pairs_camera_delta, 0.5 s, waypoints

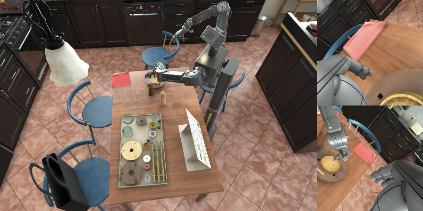R 195 -622 1826, 0 58 81, -98 18 -12, 81, tips 13 -10 103, 18 89 104, 3 90 105, -11 90 102, -24 88 86. L -84 -295 1979, -2 57 82, 100 7 -2, 77, tips 13 6 104, 20 -82 106, 5 -85 105, -8 -34 55, -18 -33 50. Base. Camera 1516, 0 -58 -81

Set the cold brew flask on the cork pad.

R: position x=+0 y=+0 z=+0 | L: position x=-66 y=+37 z=-83 rotation rx=-0.2 ry=+0.8 rz=+0.1 grip=-12 thumb thumb_x=+0 thumb_y=-10 thumb_z=+1 index index_x=+0 index_y=-1 index_z=-2 middle middle_x=+0 middle_y=+6 middle_z=+0 ring ring_x=+0 ring_y=+0 ring_z=+0 little little_x=+0 little_y=+0 little_z=+0 | base forward=+0 left=+0 turn_left=+0.0
